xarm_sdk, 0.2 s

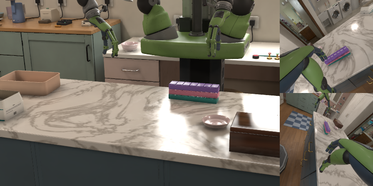R 519 -280 133, 0 0 -100, 50 87 0, 65, tips 19 27 147, 23 107 144, 6 107 144. L 550 206 169, 0 0 -100, -100 4 0, 98, tips 15 11 143, 23 -103 144, 6 -102 144. Camera 2174 509 540, -89 -34 -31, -35 94 -3
right.set_servo_cartesian([519.1, -279.7, 132.5, 179.7, -0.1, 150.2])
right.set_gripper_position(471)
right.move_thumb(19.5, 26.6, 146.6)
right.move_index(22.9, 106.9, 144.2)
right.move_middle(5.9, 107.1, 144.1)
left.set_servo_cartesian([549.7, 206.4, 168.8, -179.7, -0.1, -92.2])
left.set_gripper_position(703)
left.move_thumb(15.0, 10.5, 143.3)
left.move_index(23.1, -102.6, 143.6)
left.move_middle(6.0, -101.7, 143.6)

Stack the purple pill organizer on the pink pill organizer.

right.set_servo_cartesian([519.4, -279.6, 132.4, 179.7, 0.0, 150.2])
right.set_gripper_position(472)
right.move_thumb(19.7, 26.5, 146.3)
right.move_index(22.9, 107.1, 144.1)
right.move_middle(5.8, 106.5, 144.0)
left.set_servo_cartesian([545.8, 208.0, 168.0, -180.0, -0.1, -92.2])
left.set_gripper_position(675)
left.move_thumb(15.0, 11.4, 142.8)
left.move_index(23.1, -98.5, 143.6)
left.move_middle(6.0, -97.2, 143.6)
